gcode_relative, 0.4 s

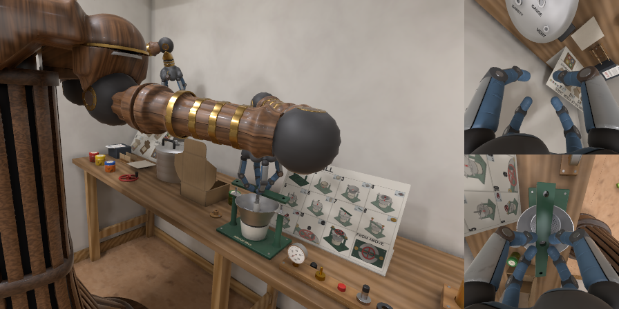R 538 -295 979, 10 2 -99, -87 50 -8, 32, tips 0 -25 176, 26 7 176, 5 26 176, -23 -5 175. L 607 545 1229, 29 17 -94, -93 -17 -32, 69, tips 0 45 179, 45 0 179, 0 -44 179, -44 0 178. Base. Camera -72 -902 1304, 60 76 -25, 80 -60 8

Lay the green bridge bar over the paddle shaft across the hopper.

T1 G91 G1 X0.3 Y0.2 Z-8.9 A0.0 B0.0 C0.0 S16.7
T2 G91 G1 X0.0 Y0.0 Z0.0 A0.0 B0.0 C0.0 S69.3
